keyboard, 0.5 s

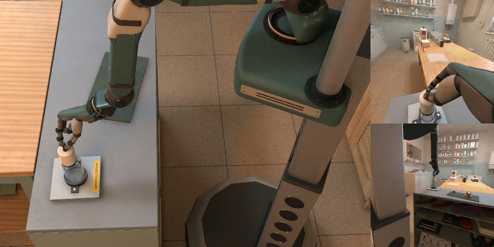R -319 1123 746, -32 80 -51, -85 0 53, 2, tips 15 34 124, 16 55 126, 7 45 63. Base. Camera 2120, 2 81 59, 100 -2 0

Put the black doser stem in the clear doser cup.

> d3 f19 x1 thumb 0 -3 1 index 0 2 1
